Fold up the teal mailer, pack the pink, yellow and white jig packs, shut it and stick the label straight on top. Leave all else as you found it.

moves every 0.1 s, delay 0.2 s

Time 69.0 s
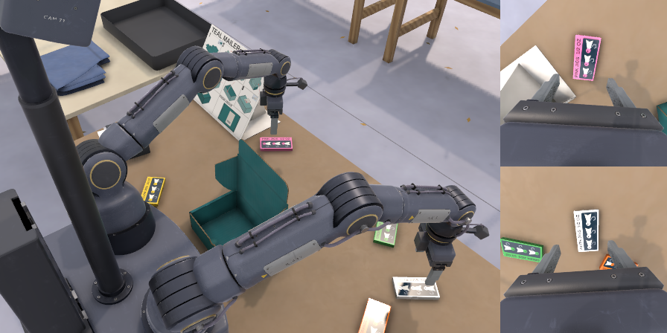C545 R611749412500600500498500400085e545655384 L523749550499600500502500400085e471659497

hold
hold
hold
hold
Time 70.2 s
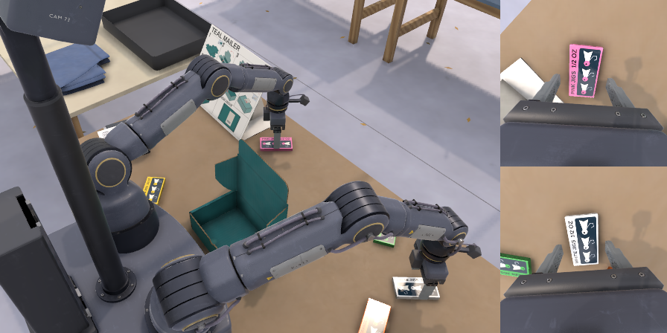C545 R610766410500600500497499400076e549663385 L524766549500600500500500400076e475669500

R499503500
R499502500 L498502500
hold
hold
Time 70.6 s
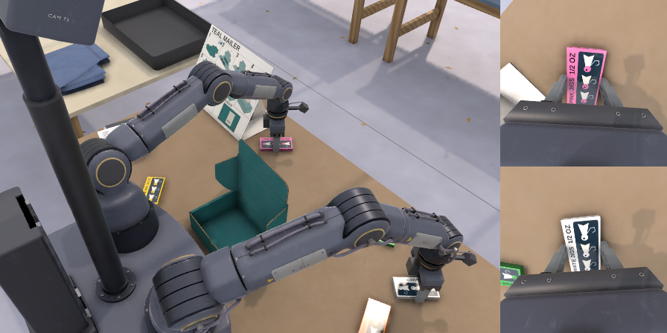C545 R610771410500600500497500400057e550666385 L524771549500600500500500400057e476673500

R499490500 L499490500
R499476500 L499476500
R499457500500500500500 L499457499
R497446498 L496447498
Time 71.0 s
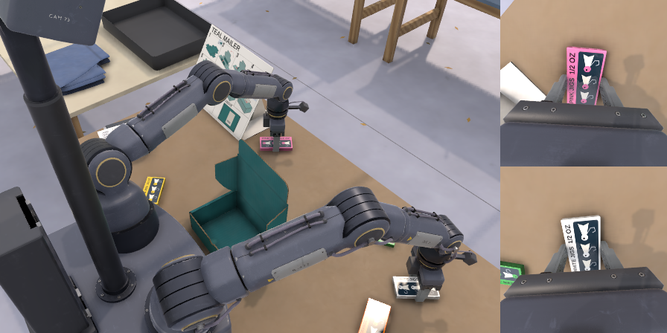C545 R610769410500600500497500400057e550666385 L524769549500600500500500400057e476672500

R490445493 L490445494
R485452490 L485452490
R487470491 L488470491
L495489495
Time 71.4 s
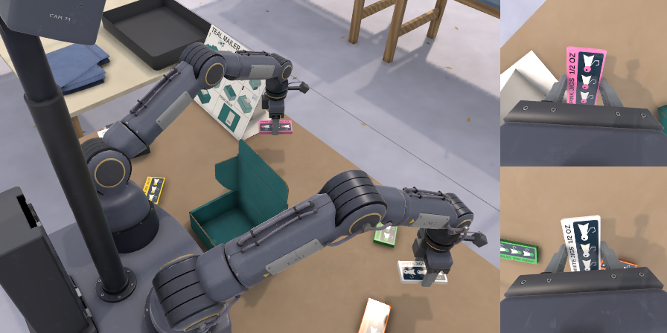C545 R607748408500600500497500400057e545652383 L522748547500600500500500400057e472658498

hold
L500500500
hold
hold
